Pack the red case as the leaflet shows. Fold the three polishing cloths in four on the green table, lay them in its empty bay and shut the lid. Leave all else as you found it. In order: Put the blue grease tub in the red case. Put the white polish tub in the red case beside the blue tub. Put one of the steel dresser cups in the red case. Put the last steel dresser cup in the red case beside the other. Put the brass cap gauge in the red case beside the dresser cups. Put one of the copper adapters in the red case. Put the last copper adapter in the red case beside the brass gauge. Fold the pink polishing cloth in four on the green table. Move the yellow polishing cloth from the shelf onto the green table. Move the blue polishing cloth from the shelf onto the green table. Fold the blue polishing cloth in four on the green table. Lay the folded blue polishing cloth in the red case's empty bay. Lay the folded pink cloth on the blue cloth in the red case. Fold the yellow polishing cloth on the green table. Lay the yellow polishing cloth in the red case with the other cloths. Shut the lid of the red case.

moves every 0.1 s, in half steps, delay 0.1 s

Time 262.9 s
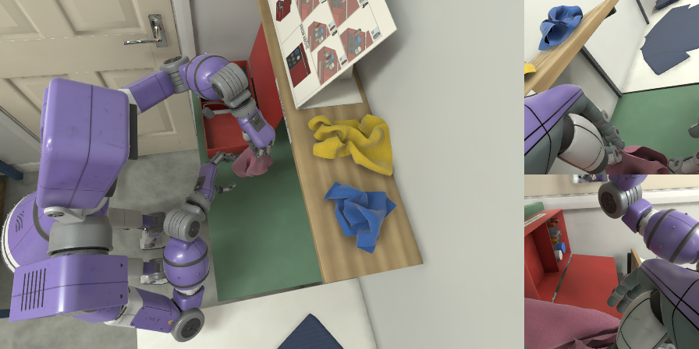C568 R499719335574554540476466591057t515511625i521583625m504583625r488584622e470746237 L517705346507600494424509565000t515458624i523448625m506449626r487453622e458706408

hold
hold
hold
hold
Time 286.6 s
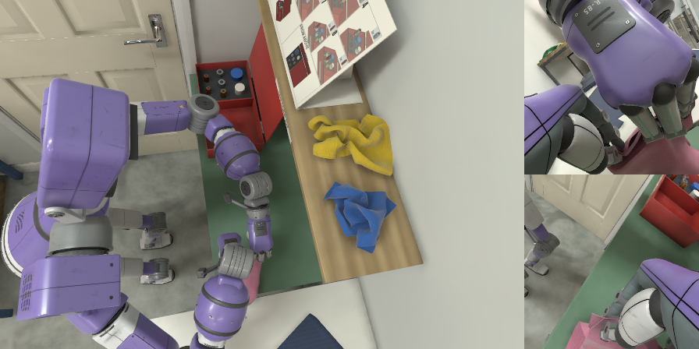C568 R499746279506593464485537592000t514539625i522550626m502550627r487547622e480719211 L520746283507593464484537592000t514458624i523447625m506448627r487453622e473717383

R491534544498500499500 L495536545
R493534543498500499500 L497534544498500499500
R493532545498500499500 L496532547
R491532546 L496534549498498499500
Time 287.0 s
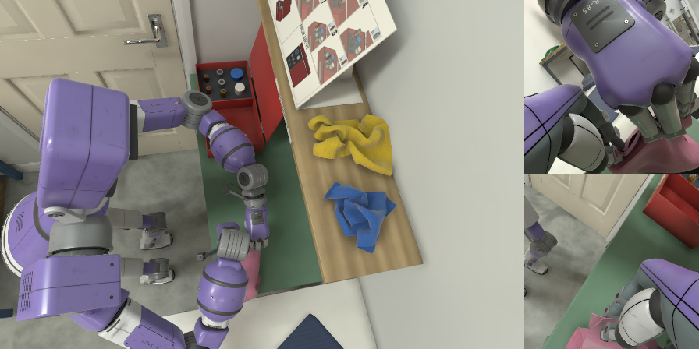C568 R498752287506592462485538591000t514539625i522550626m502550627r487547622e483724219 L519752290507592462485539591000t514458624i523448625m506448627r487453622e467722389

R491532546498500499500 L496534547
R491532546 L496532547498500501500
R491532546499498496500 L496532549498500501500
R491532546499498496500 L496534547498500499500
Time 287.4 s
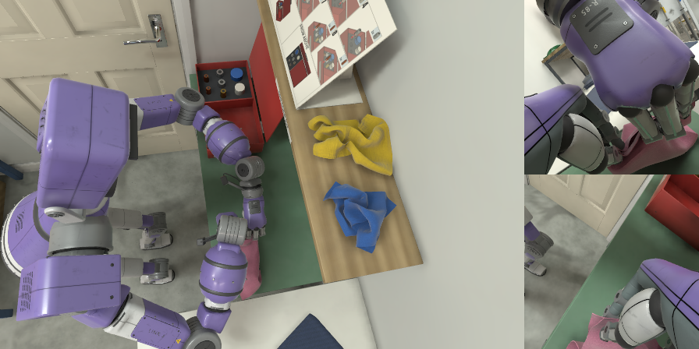C568 R497760297507592460485540590000t514539625i522550626m502550627r487547622e484728227 L517760301507591460485540590000t514458624i523448625m506448627r487453622e461725394

R491532546498500499500 L495532545498500499500
R491532546 L494532547
R491530544499500498500 L495530545
R490526540 L497530542498498501500
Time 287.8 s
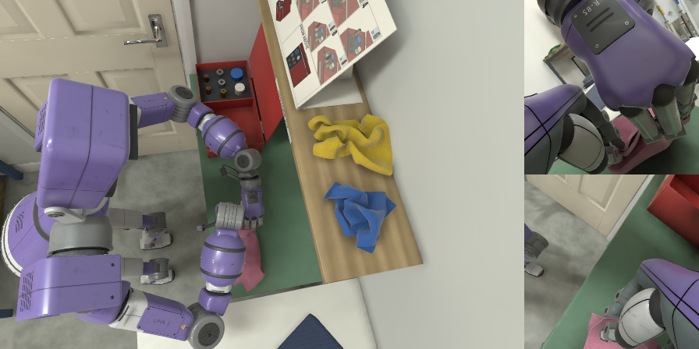C568 R495766306507591459485542590000t514540625i522550626m502550627r487547621e485732235 L516766310507591459485542590000t514458624i523448625m506448627r487453622e455728397

R492520531499500498500 L498522532
R495514522 L500514523499500498500
R497508511 L501508512
L502504506
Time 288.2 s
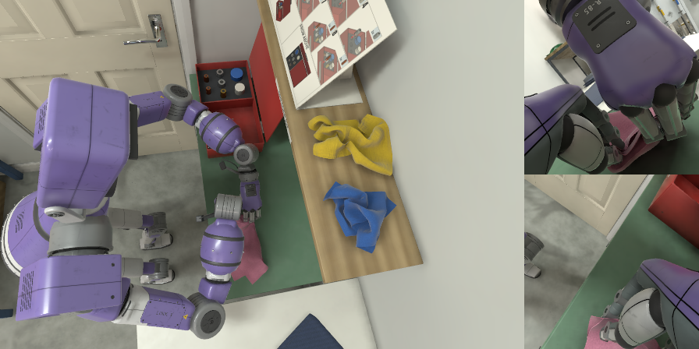C568 R495769310507590458486543589000t514540625i522550626m502550627r487547621e485733240 L516769314507590458485543589000t514458624i523448625m506448627r487453622e452730399

R497500503
hold
hold
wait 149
R498492494 L503492497e507488502
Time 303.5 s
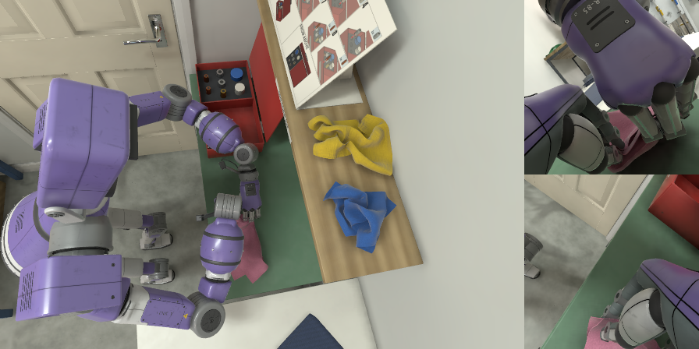C568 R495769310507591458486542589000t514540625i522550626m502550627r487547621e485733240 L515770314507590458485543589000t514458624i523448625m506448627r487453622e452730399

R498482486502498499500 L503482487502498499500e513484501
R499466473504498501500 L504468474504498501500
R501456463506500500500 L503456462506500500500
R501446454506500500500 L505448455506500500500
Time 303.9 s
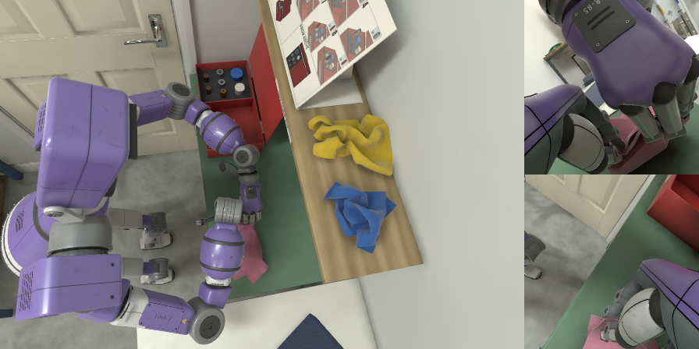C568 R495763305507592461485540591000t514539625i521550626m502550627r487547621e485731234 L516763309507592460485540590000t514458624i523448625m506448627r487453622e456726398

R500446452506500500500 L504446453507498502500
R502446452506500500500 L504444451507498502500
R504444451506500500500 L506444451506498500500
R504446451504500501500 L506446451506500500500
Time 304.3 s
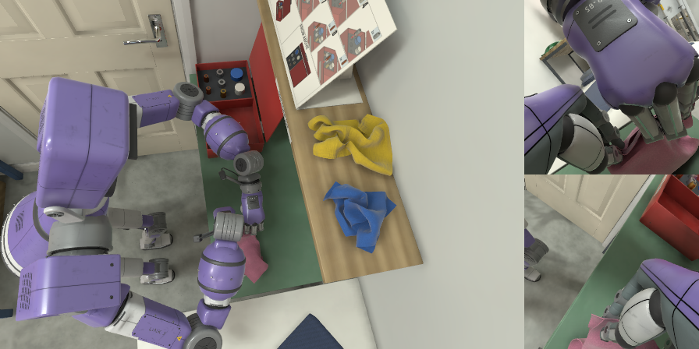C568 R495752295507594466485535592000t514539625i521550626m502549627r487547621e484726224 L516752298506593465484536592000t514458624i523448625m506448627r487453622e464720394

R505446449504500501500 L508444450506500500500e546460469
R507446447507500502500e496450443 L510446450506500500500
R507446447507500502500e492446438 L509446448506498500500
R507446447504500501500e488454447 L509446448506498500500
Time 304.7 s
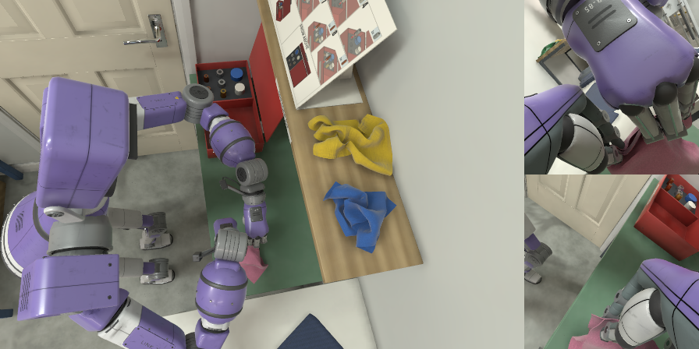C568 R497740284506595470484530594000t514539625i521550625m502549626r487547621e482717212 L517740287505595469484531594000t514458624i523448625m506448627r487453622e474712386

R507448449504500501500 L512446449506500500500
R509448448507500502500 L512448449506500500500
R509448448507500502500 L512448449506498500500
R509448446504500501500 L511448448506498500500
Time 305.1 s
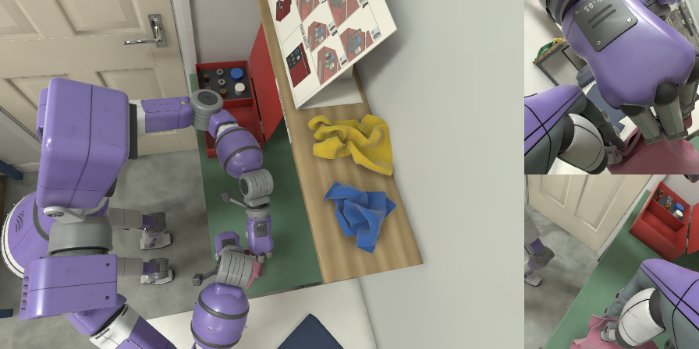C568 R498729273505597475483526595000t514539625i521550625m502549626r487547621e478709203 L519729276504596474484527595000t514458624i523448625m506448627r487453622e481704376

R508450444504500501500 L511452446506500500500
R507454440506500500500 L512454443508500500500
R509458438507500502500 L512458441508498500500
R509460438507500502500 L511460439506498500500
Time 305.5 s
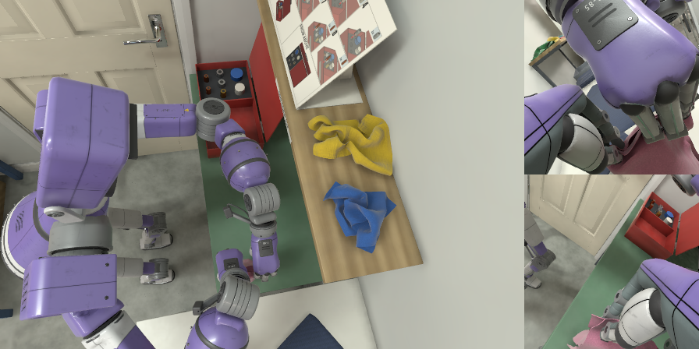C568 R500719260504598479483521596000t514539625i521550625m502549626r487547621e472703194 L521719264503598479483521596000t514458624i523448625m506448627r487453622e487696362

R509464438504502501500 L511464439506500500500e513454432
R510474435504502501500 L512474437e510444433
R510484433 L512486435504498499500e504446435
R511494433 L514494436502498499500e498454436
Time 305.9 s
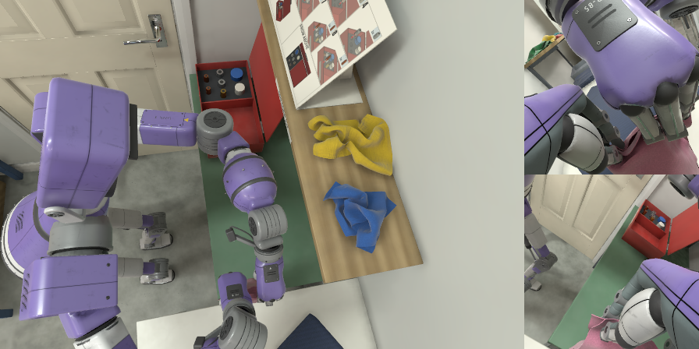C568 R502713245503599483483517597000t514539625i521550625m502549626r487547621e464699188 L523713248502599483483517597000t514458624i523448625m506448627r487453622e488685347

R512502435 L515502438e495464433
R510504450 L513504453e495476448
R506504467 L509504471e497486464
R502502485 L505502488
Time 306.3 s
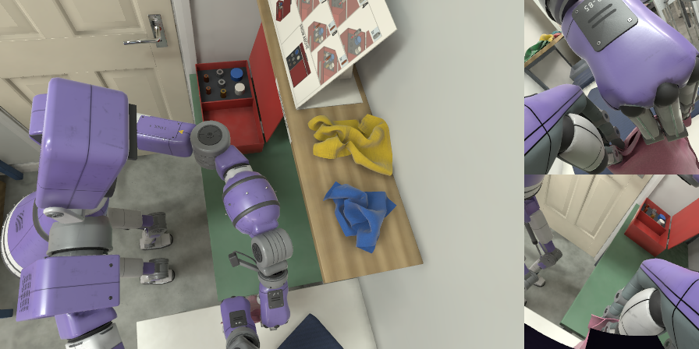C568 R504713236503599483483517597000t514539625i521550625m502549626r487547621e457695184 L524714239502599483483517597000t514458624i523448625m506448627r487453622e487679336

hold
R500502500
hold
hold
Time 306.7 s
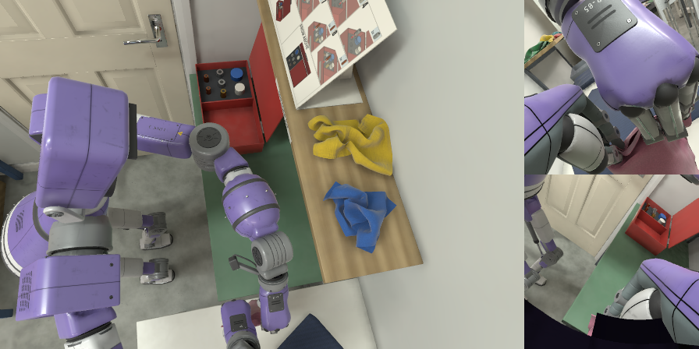C568 R504713235503598483483517597000t514539625i521550625m502549626r487547621e457695184 L525713239503598483483517597000t514458624i523448625m506448627r487453622e487679335

hold
hold
hold
hold
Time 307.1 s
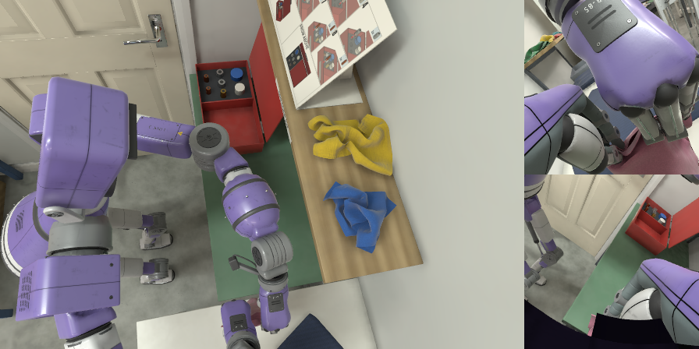C568 R504713235503598483483517597000t514539625i521550625m502549626r487547621e457695184 L525713239503598483483518597000t514458624i523448625m506448627r487453622e487679335

hold
hold
hold
hold
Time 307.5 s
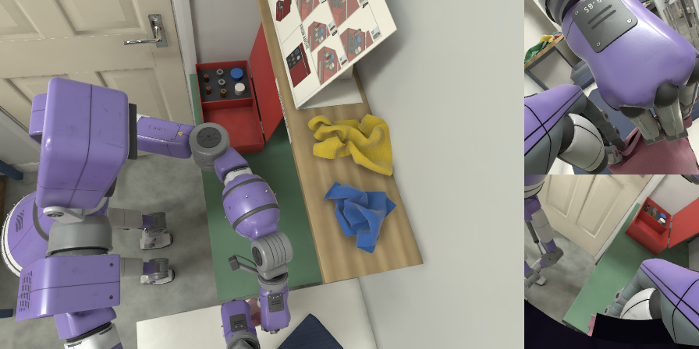C568 R504713235503598483483517597000t514539625i521550625m502549626r487547621e457695184 L525713239503598483483518597000t514458624i523448625m506448627r487453622e487679335

hold
hold
hold
hold
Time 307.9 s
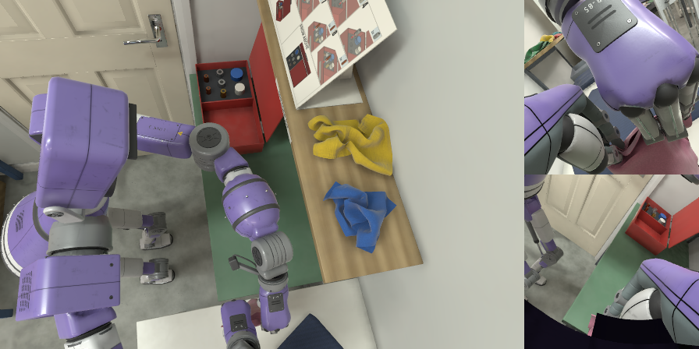C568 R504713235503598483483517597000t514539625i521550625m502549626r487547621e457695184 L525713239503598483483518597000t514458624i523448625m506448627r487453622e487679335

hold
hold
hold
hold
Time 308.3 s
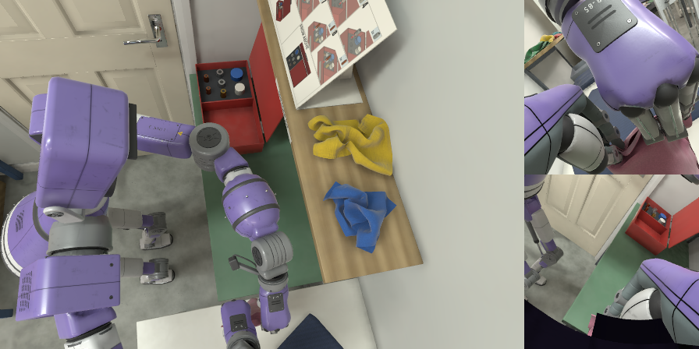C568 R504713235503598483483517597000t514539625i521550625m502549626r487547621e457695184 L525713239503598483483518597000t514458624i523448625m506448627r487453622e487679335

hold
hold
hold
hold
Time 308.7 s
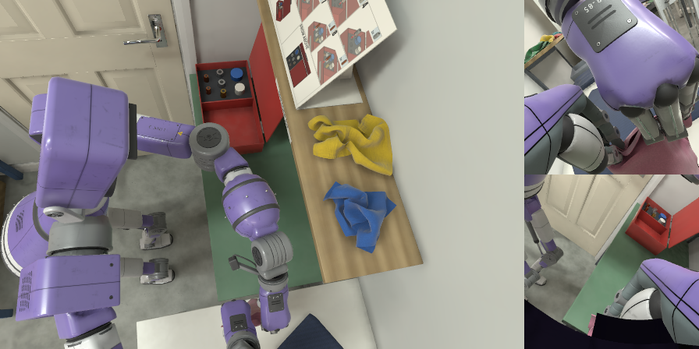C568 R504713235503598483483517597000t514539625i521550625m502549626r487547621e457695184 L525713239503598483483518597000t514458624i523448625m506448627r487453622e487679335

hold
hold
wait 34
R499508504498500499500 L504510507499500498500
R500518508496500499500 L501518512498500499500
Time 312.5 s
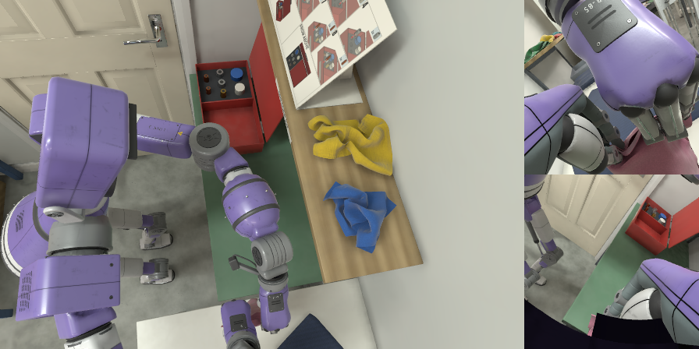C568 R504714236504598482483518597000t514539625i521550625m502549626r487547621e457695184 L525714239503598482483518597000t514458624i523448625m506448627r487453622e487679336

R498530517494500500500 L499530519493500498500
R496536524491502498500 L498536525491500498500
R494536533489502499500 L497536536491500498500
R494528541491500498500 L493528543491500498500
